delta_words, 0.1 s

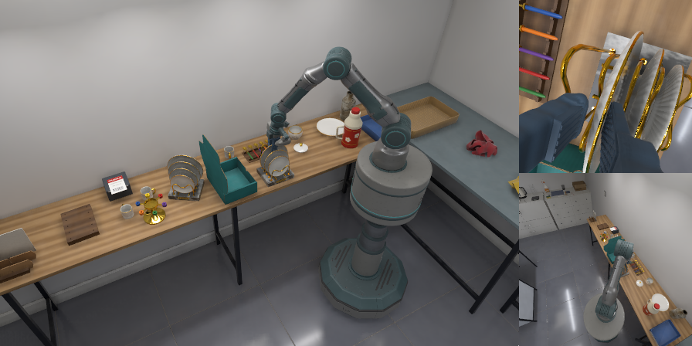R 62 1313 1605, -7 99 16, 44 17 -88, 17. Base. Camera 2283, -1 68 73, 100 1 0

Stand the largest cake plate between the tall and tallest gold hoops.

R up 11 near 1 tipaway 0 B500500500
